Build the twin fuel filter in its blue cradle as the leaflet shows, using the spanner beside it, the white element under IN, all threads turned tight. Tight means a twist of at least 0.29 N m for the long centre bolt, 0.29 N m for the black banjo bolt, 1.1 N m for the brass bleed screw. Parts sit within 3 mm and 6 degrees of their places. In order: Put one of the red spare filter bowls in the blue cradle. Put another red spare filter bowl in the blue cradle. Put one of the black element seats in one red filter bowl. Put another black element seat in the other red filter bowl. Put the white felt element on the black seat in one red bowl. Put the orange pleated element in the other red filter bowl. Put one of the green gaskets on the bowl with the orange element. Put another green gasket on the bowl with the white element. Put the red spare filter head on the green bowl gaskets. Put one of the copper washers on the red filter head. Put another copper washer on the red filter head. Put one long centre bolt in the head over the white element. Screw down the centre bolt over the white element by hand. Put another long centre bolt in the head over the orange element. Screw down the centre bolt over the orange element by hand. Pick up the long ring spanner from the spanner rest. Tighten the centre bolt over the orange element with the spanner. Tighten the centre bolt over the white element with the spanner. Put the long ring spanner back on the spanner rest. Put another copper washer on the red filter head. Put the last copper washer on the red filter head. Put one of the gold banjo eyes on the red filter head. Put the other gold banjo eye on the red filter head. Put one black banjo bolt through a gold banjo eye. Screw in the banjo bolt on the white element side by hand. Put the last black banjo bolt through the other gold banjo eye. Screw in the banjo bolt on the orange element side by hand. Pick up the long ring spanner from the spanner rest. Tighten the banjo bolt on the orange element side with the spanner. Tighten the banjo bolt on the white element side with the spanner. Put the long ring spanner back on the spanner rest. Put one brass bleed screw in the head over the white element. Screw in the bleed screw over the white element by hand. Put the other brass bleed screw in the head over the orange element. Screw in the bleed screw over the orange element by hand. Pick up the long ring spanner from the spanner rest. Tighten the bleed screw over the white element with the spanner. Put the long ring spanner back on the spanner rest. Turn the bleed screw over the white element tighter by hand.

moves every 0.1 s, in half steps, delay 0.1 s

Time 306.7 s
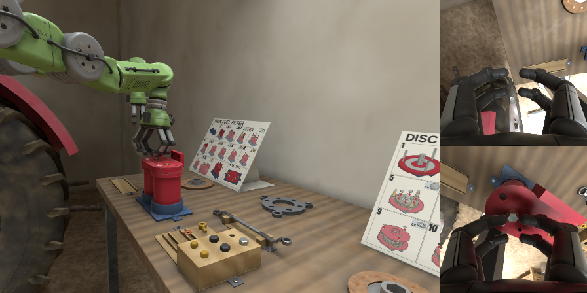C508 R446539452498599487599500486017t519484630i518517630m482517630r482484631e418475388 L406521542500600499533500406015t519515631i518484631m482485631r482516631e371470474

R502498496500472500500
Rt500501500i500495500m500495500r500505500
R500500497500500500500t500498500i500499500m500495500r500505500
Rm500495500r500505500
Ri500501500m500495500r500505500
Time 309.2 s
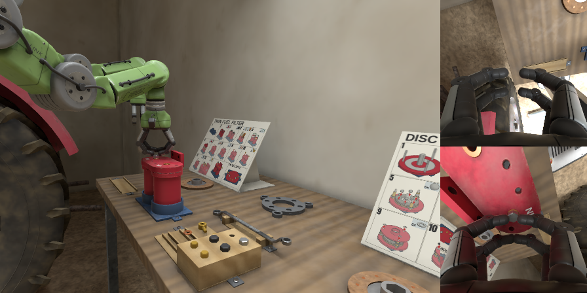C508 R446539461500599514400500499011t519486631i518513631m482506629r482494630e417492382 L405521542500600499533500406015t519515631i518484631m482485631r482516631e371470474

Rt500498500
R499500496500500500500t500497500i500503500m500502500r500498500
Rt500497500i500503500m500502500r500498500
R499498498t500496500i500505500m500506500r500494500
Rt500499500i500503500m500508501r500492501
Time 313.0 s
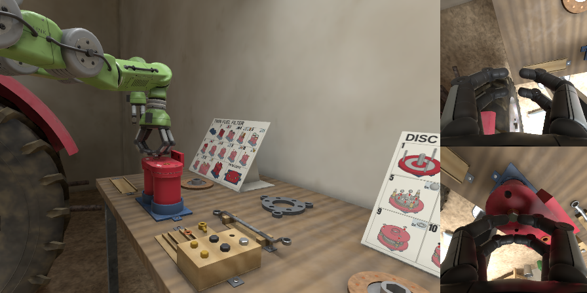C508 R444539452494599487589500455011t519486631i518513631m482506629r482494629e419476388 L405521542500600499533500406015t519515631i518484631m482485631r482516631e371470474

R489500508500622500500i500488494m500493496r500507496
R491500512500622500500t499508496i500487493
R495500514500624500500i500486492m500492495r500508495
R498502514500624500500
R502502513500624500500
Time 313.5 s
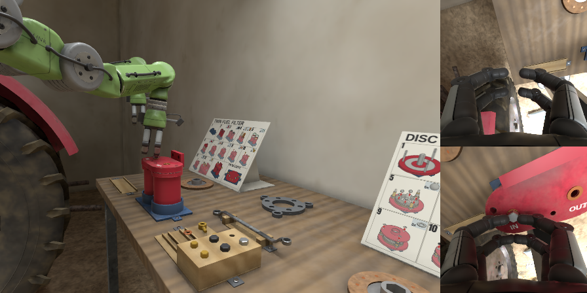C508 R442539456486599500498500400011t518487631i518513631m482506629r482494629e419484385 L406521542500600499533500406015t519515631i518484631m482485631r482516631e371470474

R506500511500624500500
R510502510500624500500
R512502509500624500500
R514502505500624500500
R514502502500614500500t501506497i500490495m500494497r500506497
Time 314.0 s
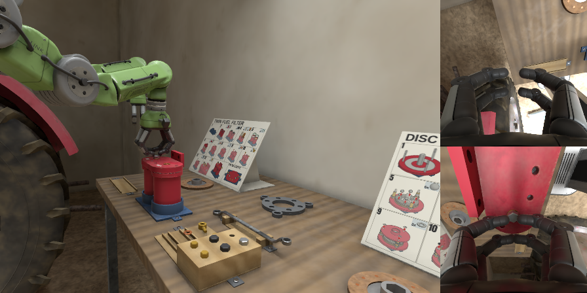C508 R444539460494599512409500459011t518486631i518513631m482506629r482494629e417491382 L406521542500600499533500406015t519515631i518484631m482485631r482516631e371470474

R509500498500574500500t500502499i500496499m500498499r500502499
Rt500499500i500501500m500501500r500499500
Rt500498500i500502500
Rt500498500i500503500m500502500r500498500
R500500497t500497500i500504500m500503500r500498500
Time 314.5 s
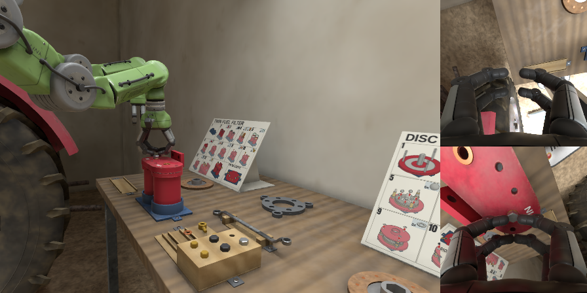C508 R446540461500599514400500501013t518485631i518514631m482507630r482493629e417492382 L406521542500600499533500406015t519515631i518484631m482485631r482516631e371470474

Rt500496500i500504500m500507500r500493500
Rt500498500i500502500m500508501r500492501
hold
Rt500501499i500499499m500504501r500496501
R498498497502492499500
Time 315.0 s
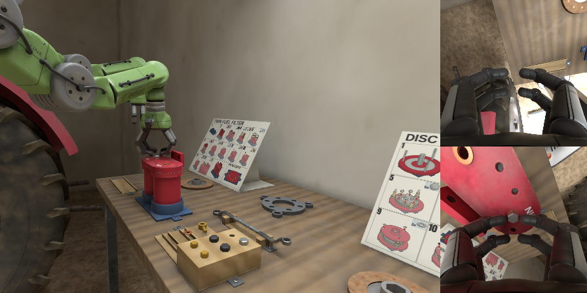C508 R446540461500599514400500501019t518482631i518518631m482516630r482485630e417492382 L406521542500600499533500406015t519515631i518484631m482485631r482516631e371470474

R492498496502452499500
R485498494500406500500t500501500r500499500
R484498489500382500500
R486498488500376500500
R489500486500376500500
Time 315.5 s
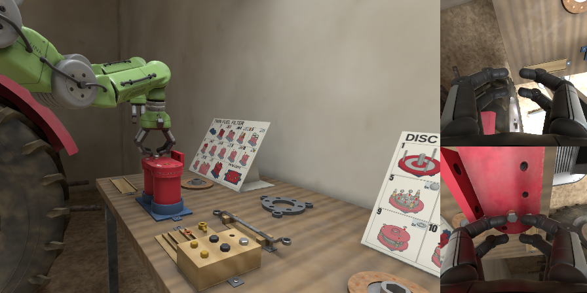C508 R443540460492599511421500438017t518483630i518517631m482516631r482483630e418489383 L406521542500600500533500406015t519515631i518484631m482485631r482516631e371470474

R492498483501376502500
R494498479501376502500
R497498480500378500500
R503498480500378500500
R507498482500376500500
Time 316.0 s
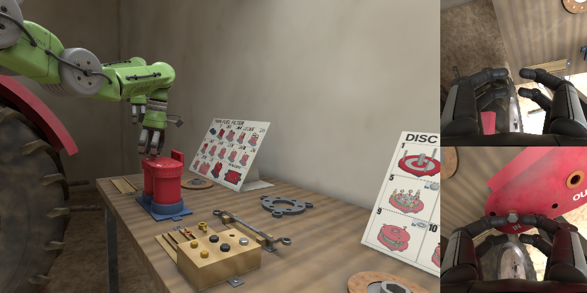C508 R442540455486599497522500402017t518483630i518517631m482516631r482483630e419482387 L406521542500600499533500406015t519515631i518484631m482485631r482516631e371470474

R510498483500376500500
R512498486500376500500
R514498489501376502500
R514498492501386502500t500503500i500497500m500497500r500503500
R508498494500428500500t500505500i500495500m500495500r500505500
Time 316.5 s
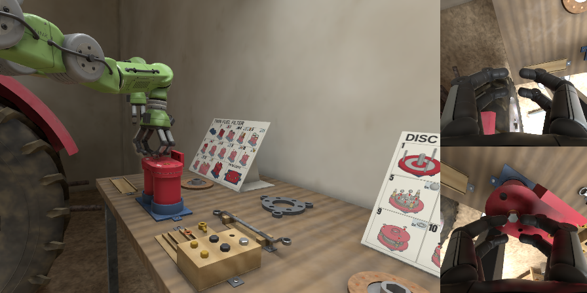C508 R445540452496599486597501477017t518483630i518517631m482516631r482483630e418475388 L406521542500600499533500406015t519515631i518484631m482485631r482516631e371470474

R502498496502472499500i500495500
Rt500501500i500495500m500495500r500505500
R500500497500500500500t500498500i500500499m500495500r500505500
Ri500500499m500495500r500505500
Rm500495500r500505500
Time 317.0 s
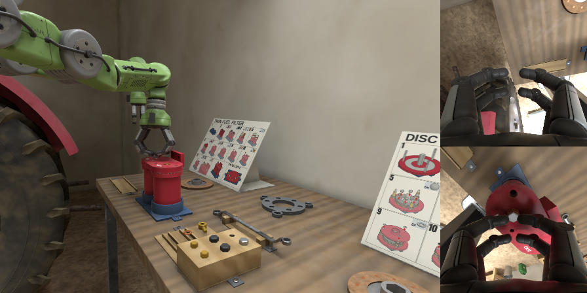C508 R446540452500599486600500499012t518485631i518513631m482509631r482490631e418475388 L406521542500600500533500406015t519515631i518484631m482485631r482516631e371470474

Rm500495500r500505500
Rt500504498i500496498m500497498r500503498
Rt500506497i500492497m500494496r500506496
Rt500506498i500493497m500495496r500505496
Ri500492497m500495497r500505497
Ri500491496m500494497r500506497
Rt500506497i500490495m500493496r500506496
Rr500507496
R498500497500508500500t500507496i500489494m500492495r500508495
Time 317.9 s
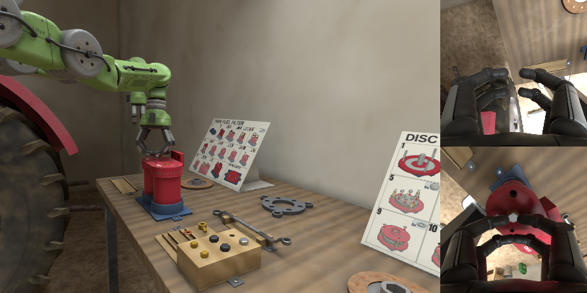C508 R446539452500599486600500499011t518486631i518513631m482506630r482494630e418475388 L406521542500600499533500406015t519515631i518484631m482485631r482516631e371470474

R493500498500546500500t500508496i500488494m500491495r500509495e504494505 Le502502503
R487500500500586500500
R484500502500608500500
R486500505500612500500
R489500508500612500500
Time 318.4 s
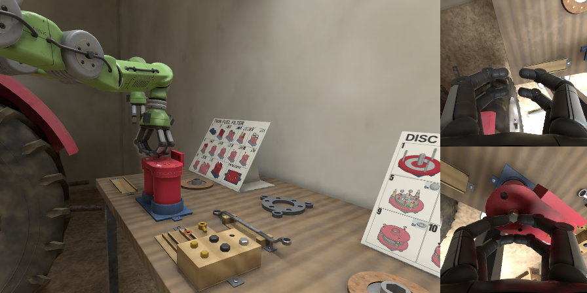C508 R444539453492599489580500441011t518487631i518514631m482506630r482494630e419477388 L406521542500600500533500406015t519515631i518484631m482485631r482516631e371470474

R490500510500612500500
R493500510500614500500
R497500512500614500500
R500500513500612500500
R503500510500612500500
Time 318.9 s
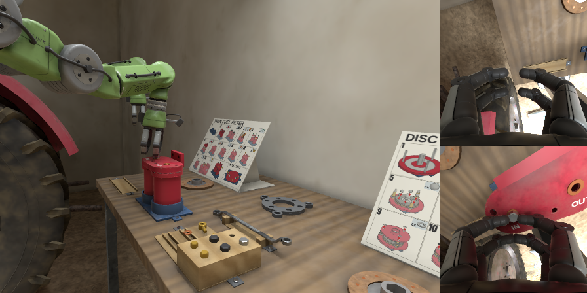C508 R442539457486599501491500400011t518487631i518514631m482506630r482494630e419485385 L406521542500600499533500406015t519515631i518484631m482485631r482516631e371470474

R506500511500612500500i500487493
R509500508500612500500
R510500507500614500500
R514502505500614500500
R514500502500612500500
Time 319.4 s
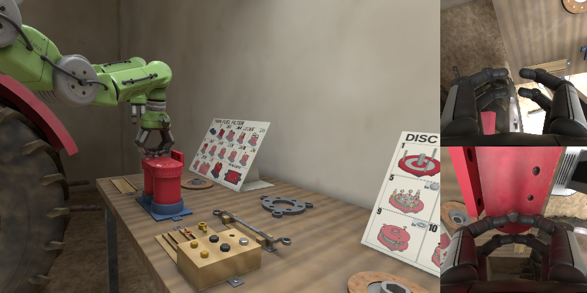C508 R444540460494599512410500456011t518487631i518513631m482506630r482494630e417491382 L406521542500600499533500406015t519515631i518484631m482485631r482516631e371470474

R513500498500604500500
R508500497501568502500
hold
R500500497500504500500
hold
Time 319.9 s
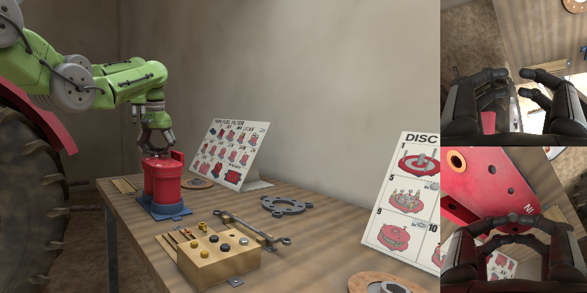C508 R447540461502599514401500515011t518487631i518513631m482506630r482494630e416492382 L406521542500600500533500406015t519515631i518484631m482485631r482516631e371470474

hold
Rt500506497i500490494m500493496r500507496
Rt500502499i500497498m500498499r500502499
Rt500499500i500501500m500501500r500499500
Rt500498500
Rt500497500i500502500m500502500r500498500
Rt500497500i500503500m500502499r500498499
Rt500495500i500506500m500507500r500493500
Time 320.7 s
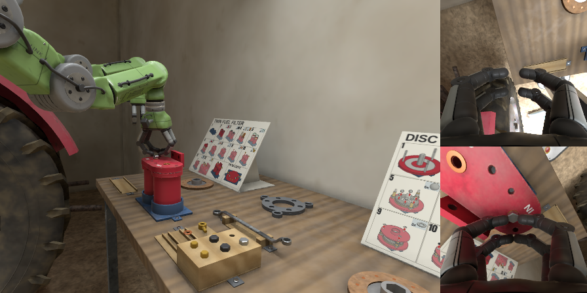C508 R447540461502599513401500515014t518484631i518515631m482507630r482492630e416492382 L406521542500600499533500406015t519515631i518484631m482485631r482516631e371470474

Rt500497500i500505500m500510501r500491501
Rt500499500i500502500m500509501r500492501
hold
hold
hold
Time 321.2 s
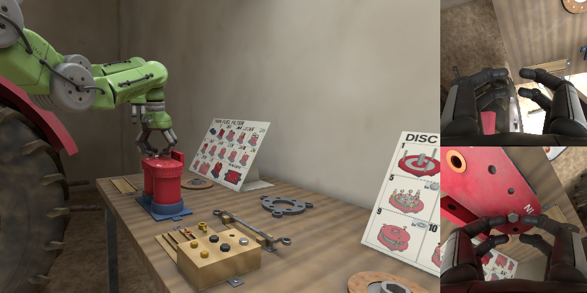C508 R447540461502599513401500515021t518482631i518519631m482518631r482483631e416492382 L406521542500600499533500406015t519515631i518484631m482485631r482516631e371470474

Rr500499500
R499492496
R499484496
R499472498
R499466498
R498476497
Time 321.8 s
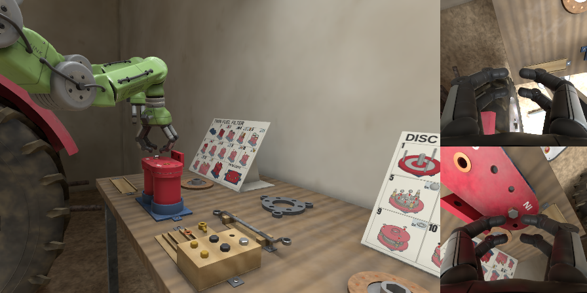C508 R447535461502599514401500515021t518482631i518519631m482518631r482482631e417491383 L406521542500600499533500406015t519515631i518484631m482485631r482516631e371470474

R499490496
hold
hold
R517474472500494500500
R533452448500488500500
R549468426500484500500
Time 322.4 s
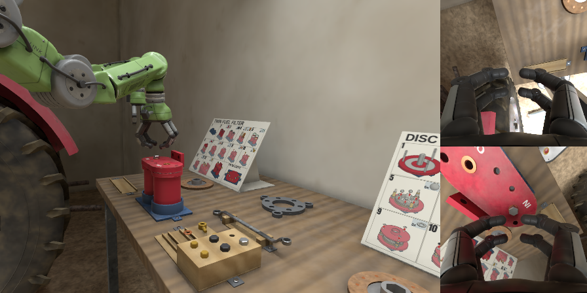C508 R449530458502599514401500512021t518482631i518519631m482518631r482482631e418490380 L406521542500600499533499406015t519515631i518484631m482485631r482516631e371470474

R558502414500480500500
R562526409498480501500
R562532409497480500500
R561536412499480498500
R560536413499478498500
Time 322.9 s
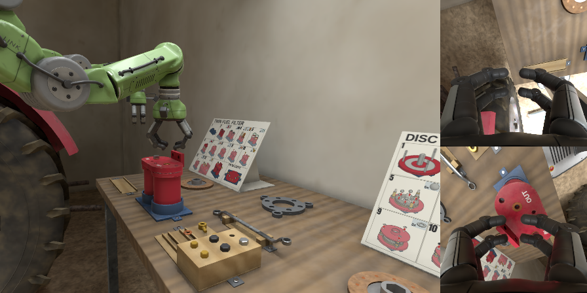C508 R464533436499599514400500495021t518482631i518519631m482518631r482482631e420493367 L406521542500600499533500406015t519515631i518484631m482485631r482516631e371470474

R559536411499480498500
R560536410499480498500
R559538411500480500500
R559536411500480500500
R560536410499480498500
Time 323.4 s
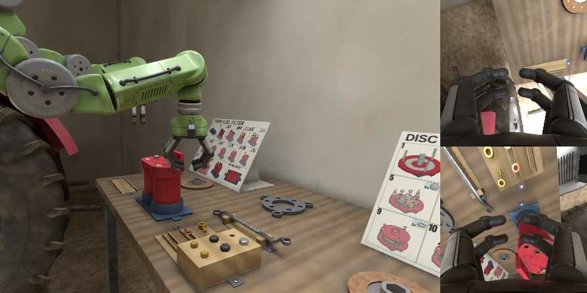C508 R480543413496599514403500476021t518482631i518519631m482518631r482482631e422495358 L406521542500600499533500406015t519515631i518484631m482485631r482516631e371470474

R560536410499480498500
R560536413499480498500
R560536413499480498500
R560534413499480498500
R559534411500480500500
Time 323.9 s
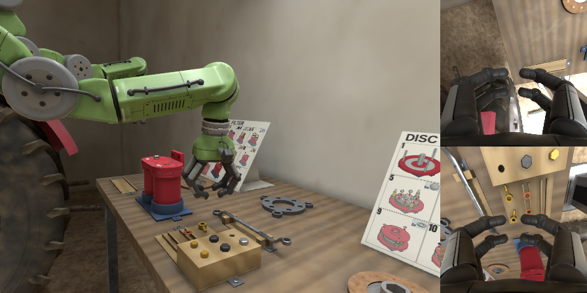C508 R496553390494599512409500458021t518482631i518519631m482518631r482482631e429495354 L406521542500600500533500406015t519515631i518484631m482485631r482516631e371470474

R560534413502480499500
R556534418500482497500
R533520448499488498500
R510506480
hold
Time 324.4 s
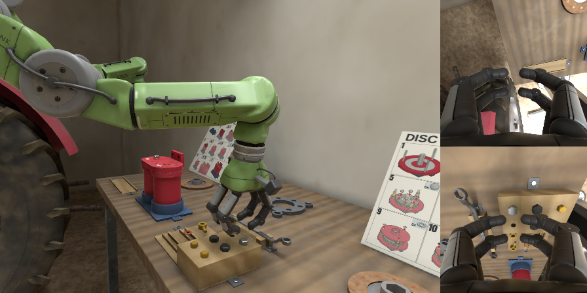C508 R509561372491599512416499445021t518482631i518519631m482518631r482482631e438493350 L406521542500600500533500406015t519515631i518484631m482485631r482516631e371470474

hold
hold
hold
hold
R500498500
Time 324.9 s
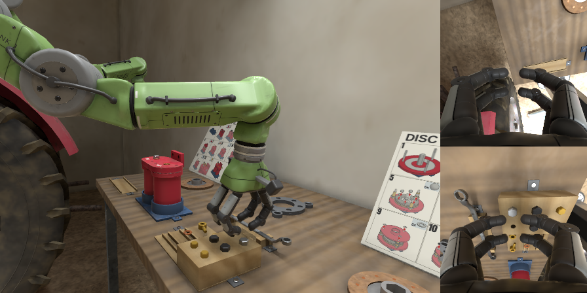C508 R508560372492599512416500445021t518482631i518519631m482518631r482482631e437493350 L406521542500600500533500406015t519515631i518484631m482485631r482516631e371470474

hold
hold
hold
R497514500
R498526501
